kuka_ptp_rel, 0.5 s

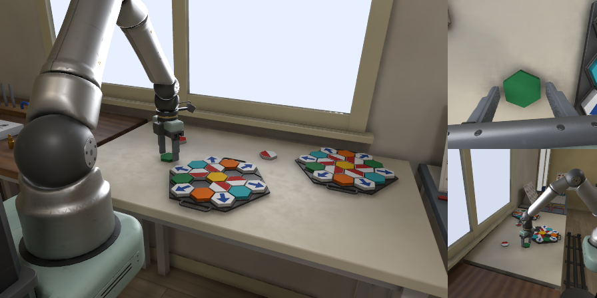R joints -21 40 -12 104 13 37 27, 543 101 861, -1 0 -100, -44 -90 0, 68. Torso joints 535. Base. Camera -302 -412 1295, 86 33 -39, 37 -93 3

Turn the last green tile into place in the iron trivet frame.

PTP_REL {A1 0.00, A2 0.25, A3 0.08, A4 0.22, A5 0.08, A6 -0.89, A7 -0.02}
GRIP(44.9)
